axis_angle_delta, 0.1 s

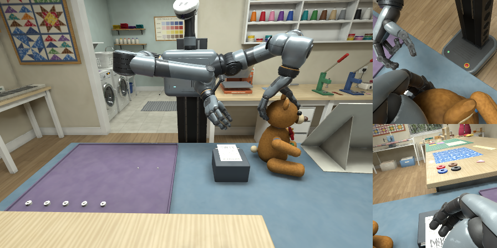R 400 190 161, 20 69 -70, 95 -30 -2, 49, tips 17 14 124, 27 79 124, 6 79 125, -13 40 66. L 413 380 222, 5 43 -90, 18 88 43, 96, tips 18 13 121, 29 -103 124, 6 -106 124, -17 -98 121. Base. Camera 1102 101 469, -90 -11 -42, -11 99 -2

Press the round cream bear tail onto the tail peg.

right position: 0.0 0.0 0.0; gripper: 4.9; thumb: 0.0 0.0 0.0; index: 0.0 0.0 0.0; middle: 0.0 0.0 0.0; ring: 0.0 0.0 0.0
left position: -0.1 0.0 -0.5; rotation: -0.69 0.71 0.15 0.5; gripper: 8.7; thumb: 0.2 -4.8 0.0; index: -0.3 3.6 0.2; middle: -0.3 2.5 0.0; ring: 0.0 0.7 0.1
base: 0.0 0.0 0.0
